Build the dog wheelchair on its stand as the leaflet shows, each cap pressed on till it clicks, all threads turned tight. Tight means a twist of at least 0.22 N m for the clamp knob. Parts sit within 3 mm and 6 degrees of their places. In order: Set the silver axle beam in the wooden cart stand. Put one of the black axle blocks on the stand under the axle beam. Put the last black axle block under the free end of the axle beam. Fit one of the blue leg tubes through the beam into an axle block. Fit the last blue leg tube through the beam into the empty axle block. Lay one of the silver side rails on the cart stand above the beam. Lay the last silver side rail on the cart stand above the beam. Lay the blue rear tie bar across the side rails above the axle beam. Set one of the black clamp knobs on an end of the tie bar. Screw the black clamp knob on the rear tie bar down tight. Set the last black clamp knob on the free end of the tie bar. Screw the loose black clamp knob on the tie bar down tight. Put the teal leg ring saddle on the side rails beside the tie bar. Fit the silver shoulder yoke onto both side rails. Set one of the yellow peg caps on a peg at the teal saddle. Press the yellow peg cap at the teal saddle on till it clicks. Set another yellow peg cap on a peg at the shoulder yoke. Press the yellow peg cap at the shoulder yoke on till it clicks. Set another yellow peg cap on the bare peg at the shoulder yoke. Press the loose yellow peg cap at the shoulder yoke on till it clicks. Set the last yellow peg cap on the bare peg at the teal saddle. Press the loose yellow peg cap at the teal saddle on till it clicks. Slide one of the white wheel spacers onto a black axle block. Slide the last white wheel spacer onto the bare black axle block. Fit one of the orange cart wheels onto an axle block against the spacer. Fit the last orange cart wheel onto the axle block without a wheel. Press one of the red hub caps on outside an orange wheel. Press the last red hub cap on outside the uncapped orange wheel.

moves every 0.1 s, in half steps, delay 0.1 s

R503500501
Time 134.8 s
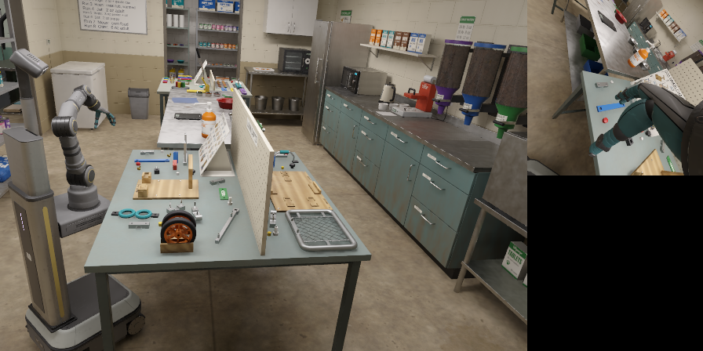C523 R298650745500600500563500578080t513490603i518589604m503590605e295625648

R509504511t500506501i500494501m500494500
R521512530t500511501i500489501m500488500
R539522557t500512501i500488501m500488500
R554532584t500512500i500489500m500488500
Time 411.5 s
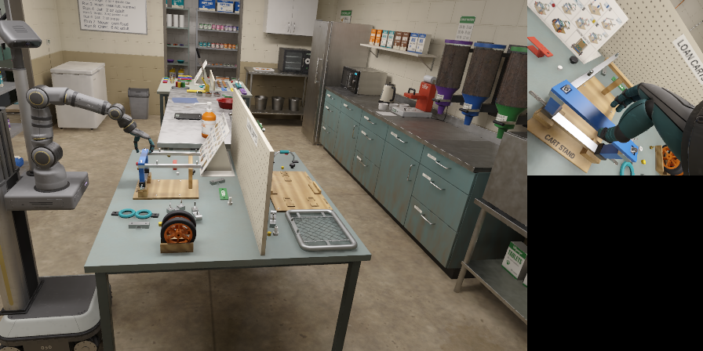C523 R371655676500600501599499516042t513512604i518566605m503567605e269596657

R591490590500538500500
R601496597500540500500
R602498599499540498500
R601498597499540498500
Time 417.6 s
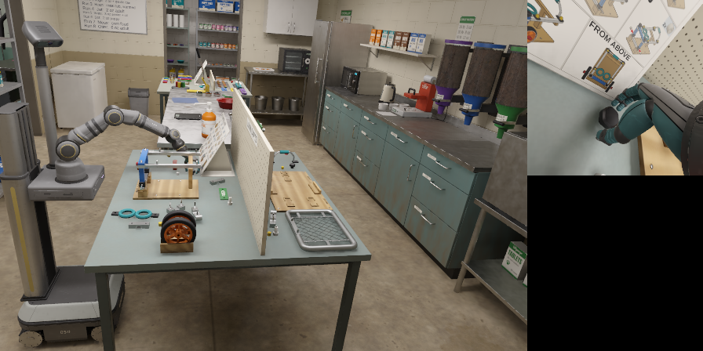C523 R418702733500600500597500478049t513508604i518570605m503570605e327624705

Rt500506500i500494500m500495500
hold
Rt500506500
Rt500504500i500495500m500496500
Rt500504500m500496500
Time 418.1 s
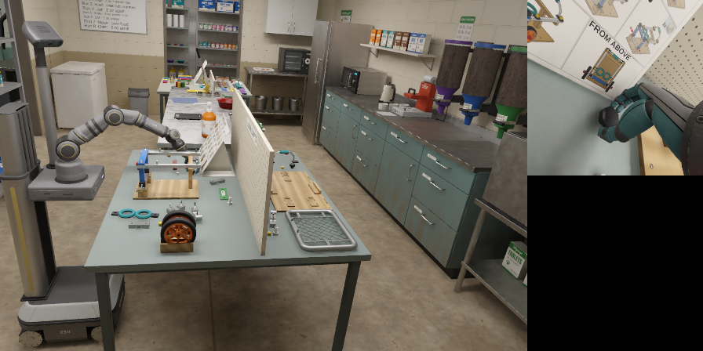C523 R418702733500600500597500478038t513514604i518565605m503566605e327624705

Rt500504500i500496500m500496500
Rt500504500i500496500m500496500
Rt500499500i500501500m500496500
Ri500501500m500496500
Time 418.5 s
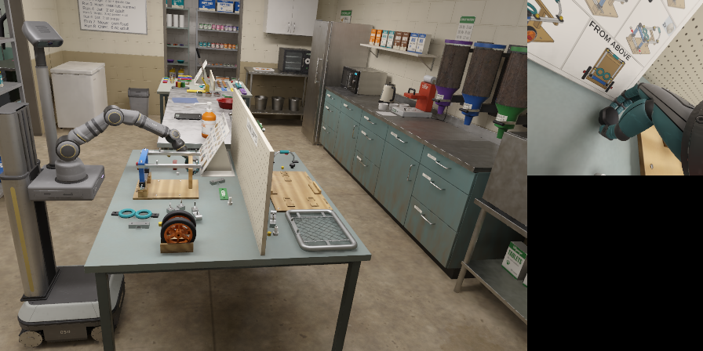C523 R418702733500600500597500478031t513517605i518561605m503560605e327624705

Rm500496500
Rt500504500i500498500m501500500
Rt500508499i500496500
Rt500507499
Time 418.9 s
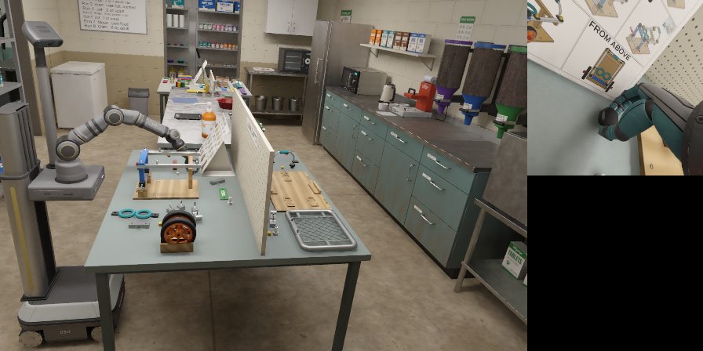C523 R418702733500600500597500478030t513517605i518561605m504559605e327624705

Ri500496499m500498499
Rt500506499i500495499m499496499
Rt501507499
Ri500495499
